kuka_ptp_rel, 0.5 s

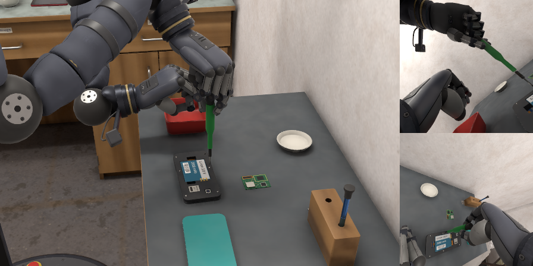R joints 22 12 -50 107 -15 -105 63, 471 -89 1023, -2 -14 -99, 93 -37 3, 3, tips 16 34 124, 16 59 125, 6 45 63, -10 43 56, -22 42 50. L joints 18 9 -86 73 -75 -95 104, 456 32 962, 82 31 -49, -51 -1 -86, 0, tips 21 -44 80, 18 -48 125, 6 -43 74, -10 -40 67, -22 -39 60. Torso joints 921. Base. Camera 509 -868 1489, -6 83 -56, 100 7 -1

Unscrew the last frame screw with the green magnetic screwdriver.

R: PTP_REL {A1 -0.02, A2 -0.18, A3 -0.24, A4 -0.32, A5 -0.51, A6 -0.12, A7 0.31}
R: GRIP(0.0)
L: PTP_REL {A1 0.01, A2 0.06, A3 0.02, A4 0.03, A5 0.03, A6 0.04, A7 0.05}
